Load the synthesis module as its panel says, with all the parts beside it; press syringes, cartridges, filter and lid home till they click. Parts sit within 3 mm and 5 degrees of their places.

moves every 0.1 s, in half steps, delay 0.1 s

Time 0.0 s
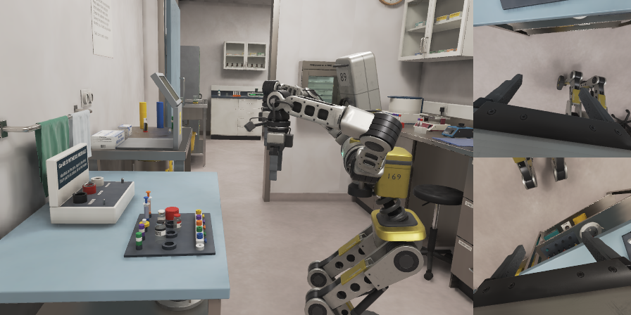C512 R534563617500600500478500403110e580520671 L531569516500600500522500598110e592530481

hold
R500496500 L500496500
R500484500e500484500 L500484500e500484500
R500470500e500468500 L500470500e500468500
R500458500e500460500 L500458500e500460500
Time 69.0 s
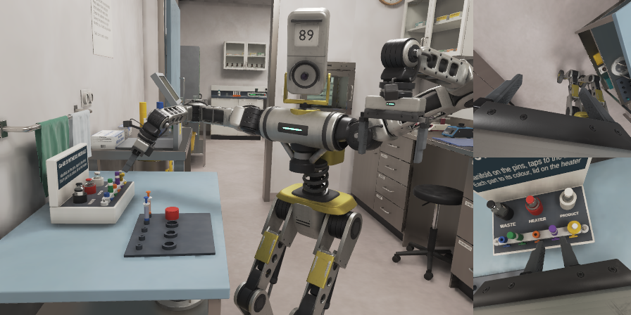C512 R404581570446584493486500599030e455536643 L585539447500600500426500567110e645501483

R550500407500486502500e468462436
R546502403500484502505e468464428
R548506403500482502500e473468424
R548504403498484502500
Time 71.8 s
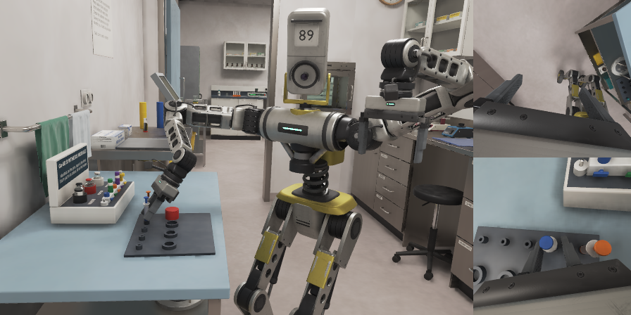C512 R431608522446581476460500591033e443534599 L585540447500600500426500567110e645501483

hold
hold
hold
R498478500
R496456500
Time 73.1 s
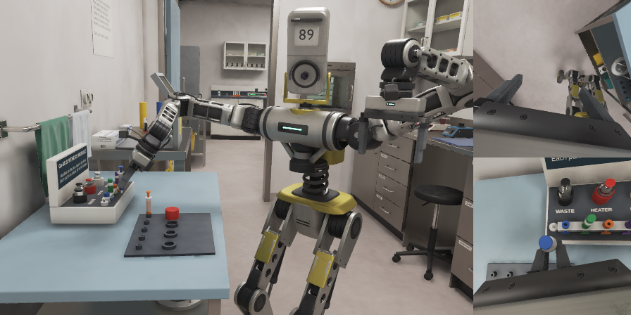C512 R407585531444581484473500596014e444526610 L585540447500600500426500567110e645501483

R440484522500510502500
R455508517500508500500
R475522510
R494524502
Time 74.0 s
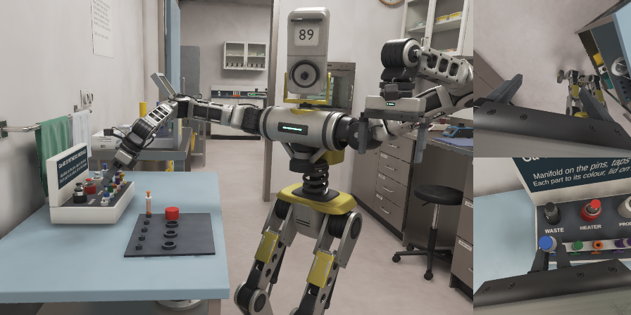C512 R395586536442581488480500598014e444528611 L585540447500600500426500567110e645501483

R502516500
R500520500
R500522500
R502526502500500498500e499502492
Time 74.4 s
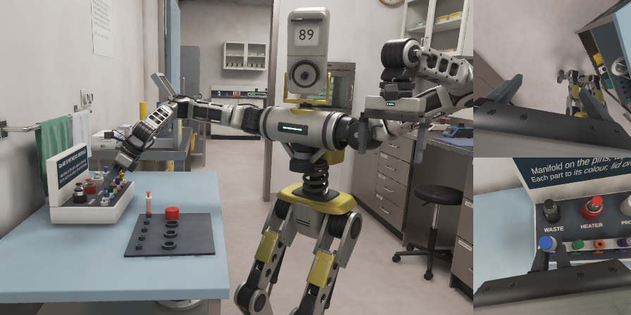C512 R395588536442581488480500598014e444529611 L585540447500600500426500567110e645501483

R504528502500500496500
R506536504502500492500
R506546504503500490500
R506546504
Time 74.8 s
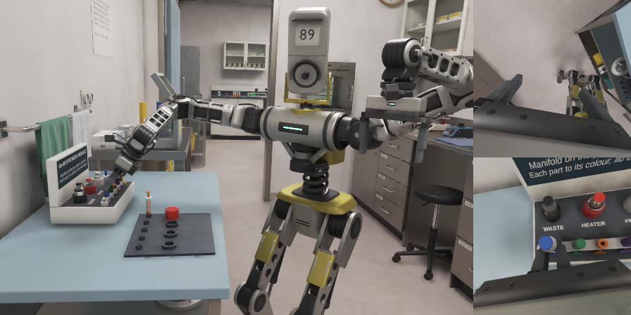C512 R395590536442581488480501598014e443529610 L585539447500600500426500567110e645500483

R506546504
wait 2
R504534504502500492500
R502522502502500494500
R502514502502500496500
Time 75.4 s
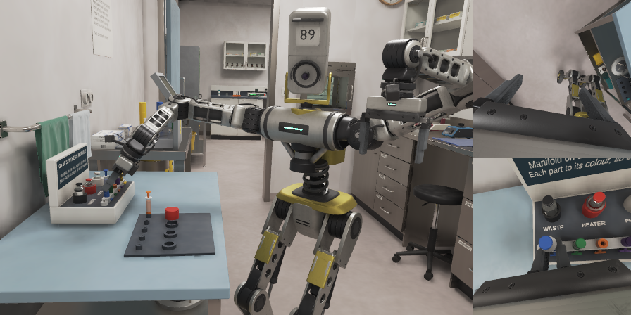C512 R396591536442581488480501598014e443529610 L585540447500600500426500567110e645501483

R500508500502500498519
R500506500
hold
R500498500498500500500
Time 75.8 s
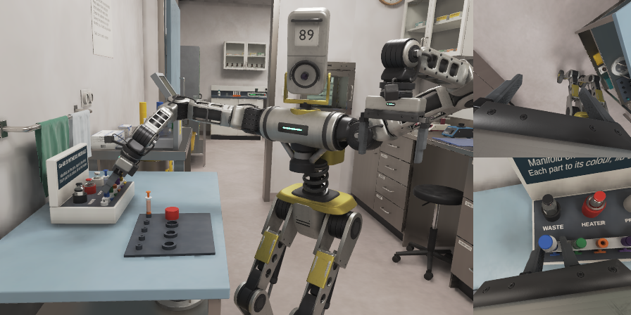C512 R396591536443581489480499598033e443529610 L585540447500600500426500567110e645501483

R504496500
R516484503
R534468506
R560460508500496500500
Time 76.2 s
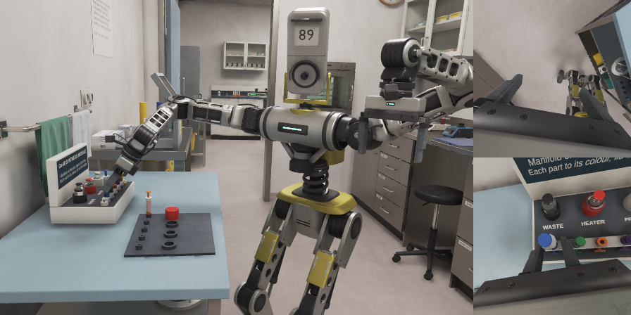C512 R397590536443581488480500598033e444529611 L585539447500600500426500567110e645501483

R580462505500492500503
R592476502500488500500e507486520
R596490498502484500500
R586504497502486500500
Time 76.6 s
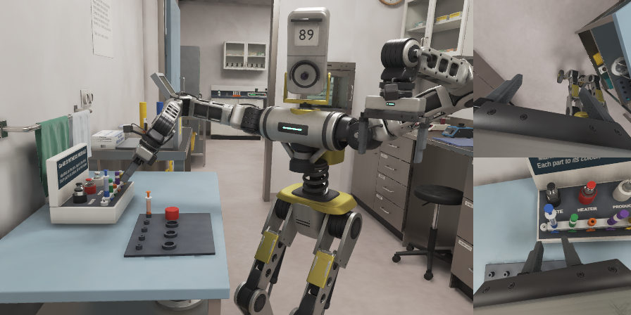C512 R413582537443581485475500597036e445526617 L585540447500600500426500567110e645501483

R568516498500488500500
R540526499
R514528499
R504520500
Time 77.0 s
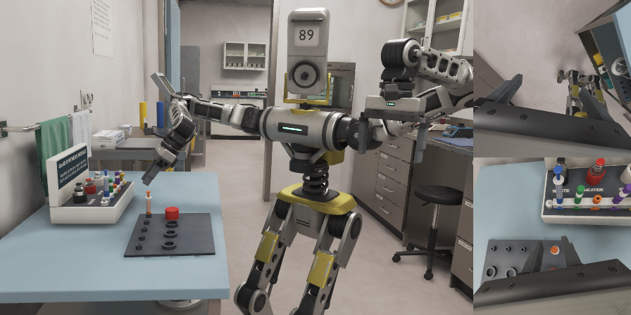C512 R428585537444581480467500594036e445526617 L585539447500600500426500567110e645501483

R500508500
hold
hold
R502520500
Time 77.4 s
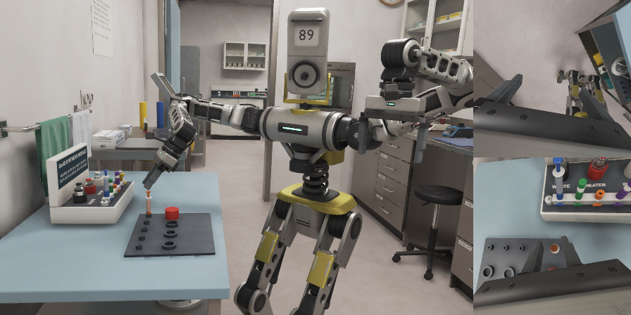C512 R428587537444581480467500594036e445527617 L585540447500600500426500567110e645501483

R504540500
R502556500e495512490
R500560500e495514488
R500558500e495518488
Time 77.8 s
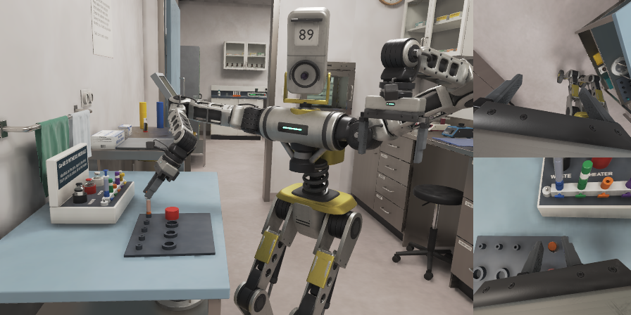C512 R429597537444581480467500594036e444529615 L585539447500600500426500567110e645500483

R500552500e497522486
R500540500e497514492
R500526500
R502512500
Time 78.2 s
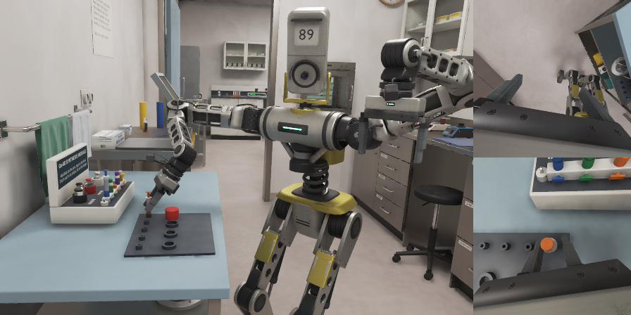C512 R429607537444581481467500594036e443533612 L585539447500600500426500567110e645500483

hold
R500500500
R500500500500500500464
hold
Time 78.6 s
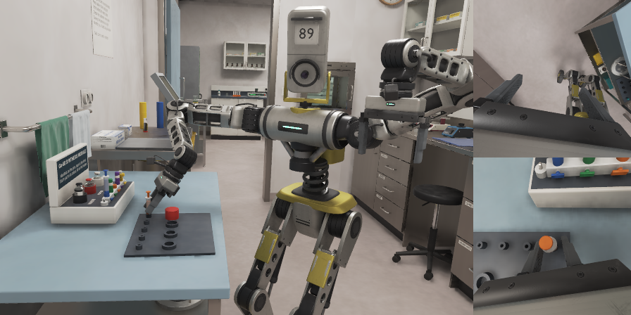C512 R429608537444581480467500594035e443534611 L585540447500600500426500567110e645500483

hold
hold
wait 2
R498478500
R494454502
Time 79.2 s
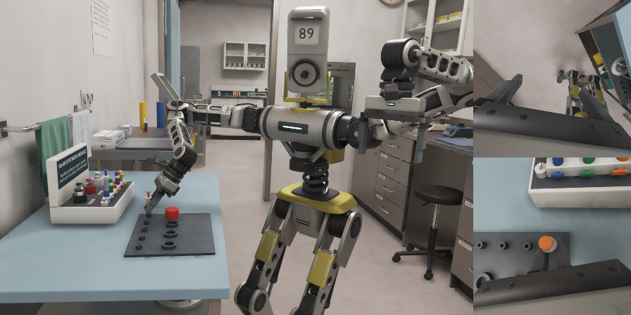C512 R429608537444581481467500594014e443534611 L585540447500600500426500567110e645500483

R477440515500502500500
R456436529500506500500
R439442538500510500500
R429452546500512500500
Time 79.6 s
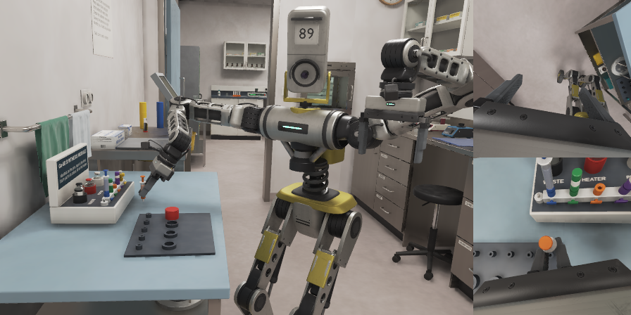C512 R422594541444581482469500595014e445531619 L585540447500600500426500567110e645500483

R425458547500512500500e515492545
R423458547500512500500
R425458545500512500500
R431464544500512500500
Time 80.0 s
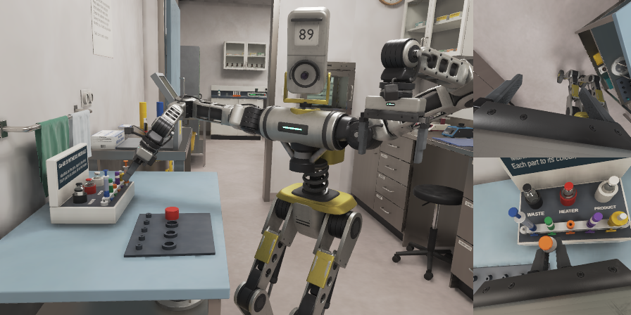C512 R405585551443581487478500598014e448530628 L585540447500600500426500567110e645500483

R441482538500510502500
R454504529502508502500
R475522516
R492526505
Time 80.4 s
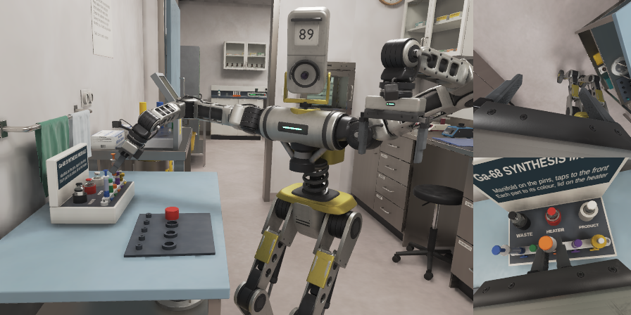C512 R394582559442581491485500599014e449530632 L585540447500600500426500567110e645500483

R500516500
hold
hold
R500502500
hold
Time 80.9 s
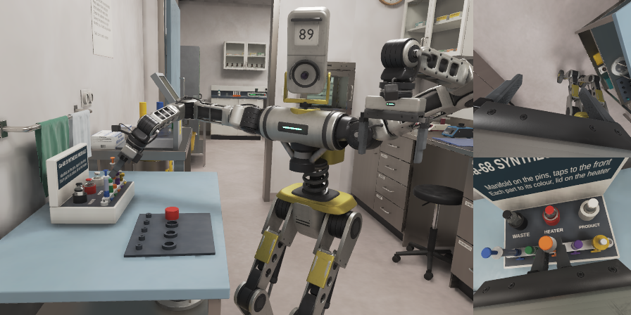C512 R393585559442581491485500599014e449531632 L585540447500600500426500567110e645500483

R500508500
R502514500
R502520500
R502522500
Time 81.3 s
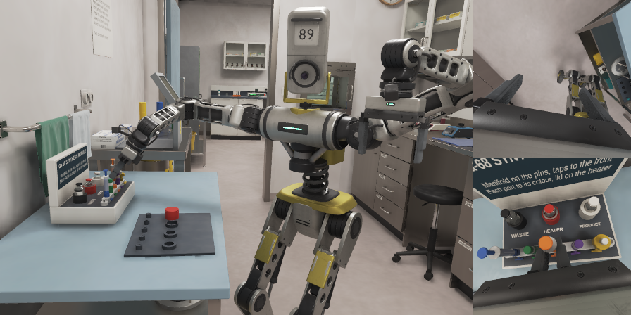C512 R394587559442581492485500599014e449532631 L585540447500600500426500567110e645500483

R502526500500500498500e498496496
R502528500500500494500
R504536502501500492500
R506546504501500490500
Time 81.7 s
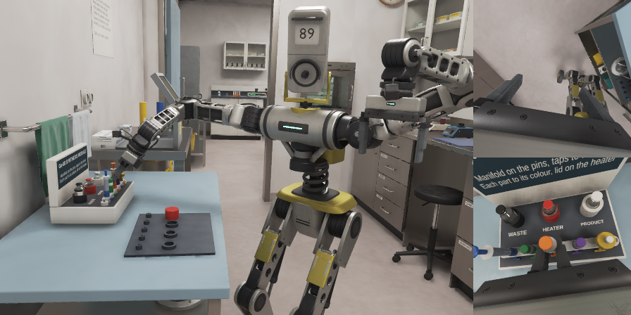C512 R394590559442581491485500599014e448531631 L585539447500600500426500567110e645500483

R506548504
hold
hold
R504536502502500492500
R502524502502500494500
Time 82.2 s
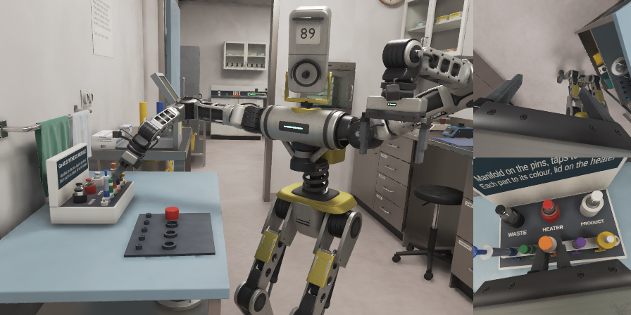C512 R394591559442581491485500599014e448532631 L585540447500600500426500567110e645500483

R502514500500500496500
R500508500500500498519
R500506500
hold
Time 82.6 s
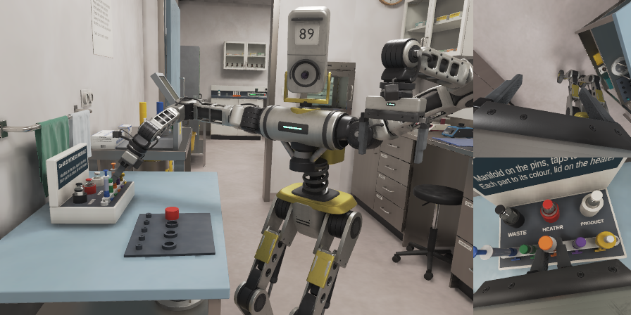C512 R394591559442581491485500599029e448532631 L585540447500600500426500567110e645500483

hold
R502496500
R514486501
R532472502
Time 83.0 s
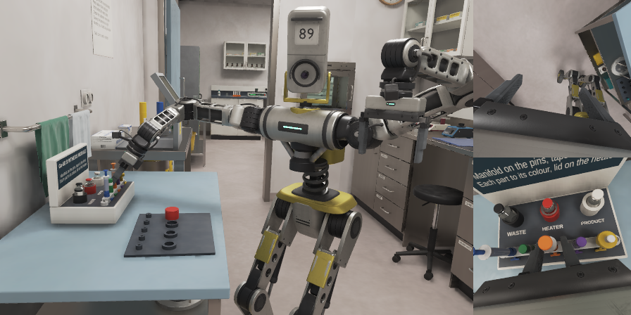C512 R394591559442581491485500599033e448532631 L585539447500600500426500567110e645500483

R554468495500496496500
R573476487502494492500
R584496473503492488500
R587516461503488486529
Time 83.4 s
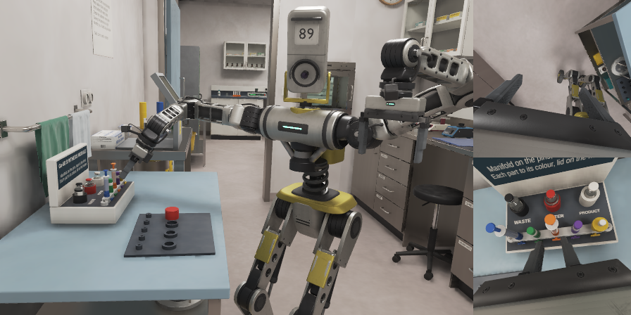C512 R405585558445583490483500599033e450531634 L585539447500600500426500567110e645500483

R587524455503488484500e486486463
R587526455505488482500e485482457
R587524455505486482500e485486453
R585524457505486484500e487488451
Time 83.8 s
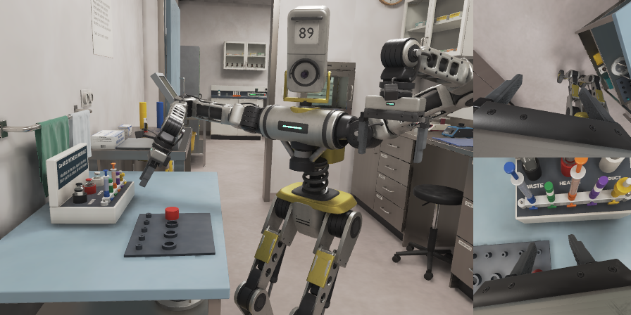C512 R425589549456589488474500597062e447529627 L585539447500600500426500567110e645500483

R581522459505488484500
R574522463505490486500
R560530472503492488500
R543538481502494492500
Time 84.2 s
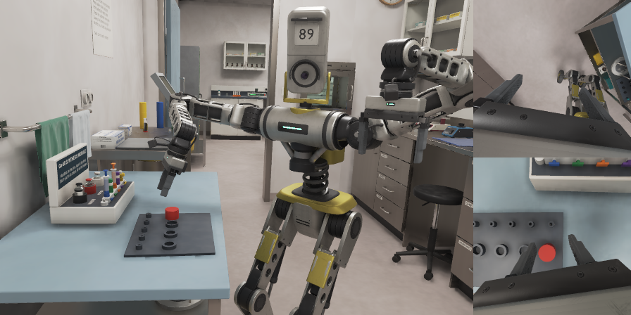C512 R443594540467594489465499594062e444527615 L585540447500600500426500567110e645500483

R523538487500496494500
R508530495
R502516500
hold
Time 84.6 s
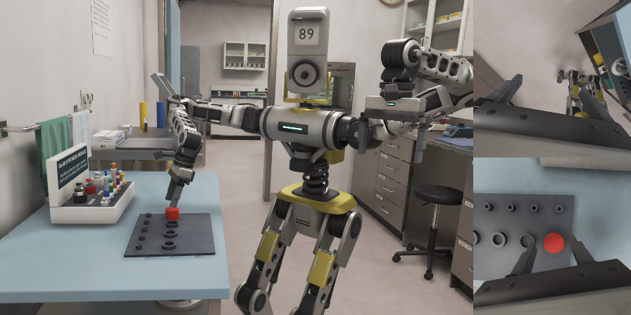C512 R449602537471595488462500593062e443529609 L585540447500600500426500567110e645500483

hold
hold
R500518500
R500534500
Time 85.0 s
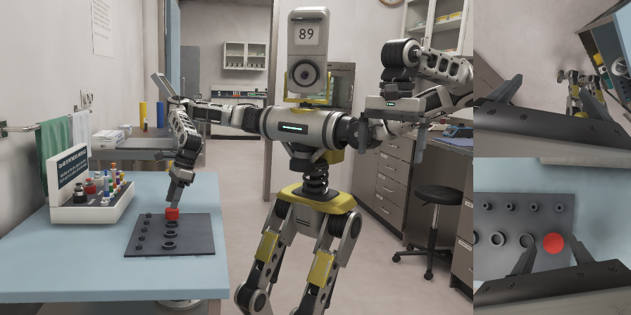C512 R449603537472595488462500593062e443529609 L585540447500600500426500567110e645500483

R500534500
R500526500
R500514502e501498492
Re500494498
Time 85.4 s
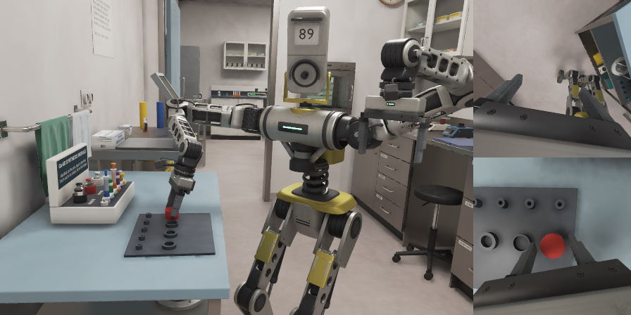C512 R449610537472595488462500593062e443532608 L585540447500600500426500567110e645500483

hold
R500502500500500500460
R500500500500500500460
R500500500500500500460
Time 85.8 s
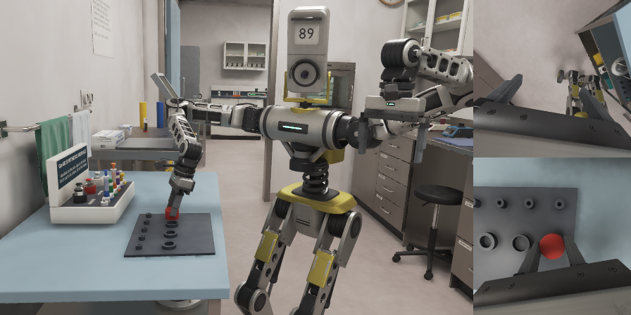C512 R449610537471595488462500593043e443532607 L585540447500600500426500567110e645500483

R500500500500500500490
R500500500500500500490
R500500500500500500490
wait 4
R500476500
R496450502
R478432507500502500500
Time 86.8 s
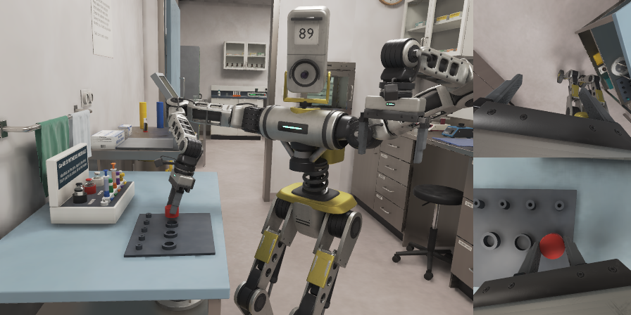C512 R449606537472595488462500593043e443531608 L585540447500600500426500567110e645500483

R457424511500504500500
R439424516502506500500
R429430520502508500500
R425434519500508500500e510480533
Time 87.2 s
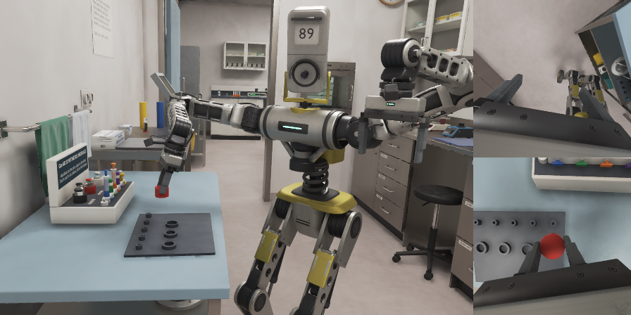C512 R438590540471595490465500594043e444527616 L585540447500600500426500567110e645500483

R425434521500506502500
R423434521500506502500
R421438521500508500500
R416446523500510500500
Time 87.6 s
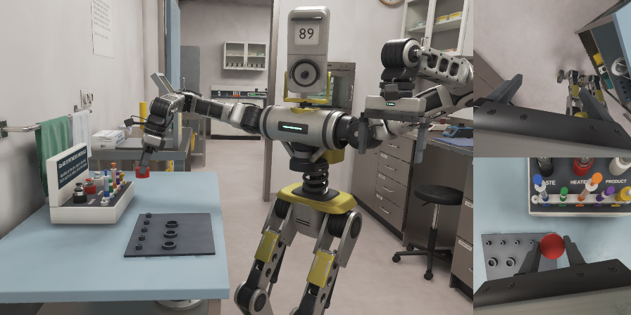C512 R421575545471595491470500596043e446523621 L585540447500600500426500567110e645500483

R412454523500508500500
R408462524500508502500
R404470526502510502500
R402480526502510502500
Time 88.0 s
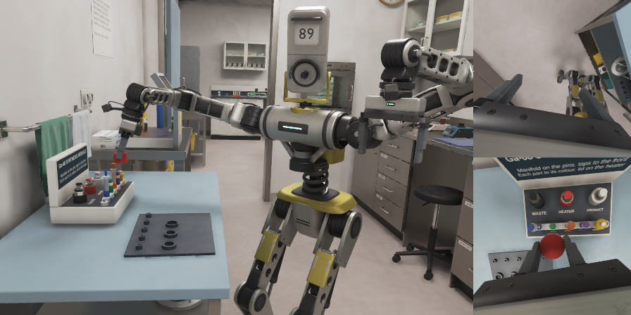C512 R401566550470595493477500597043e446522620 L585540447500600500426500567110e645500483

R404488526500510502500
R410500524500508502500e494494464
R421512521500506502500
R439532516500506502500
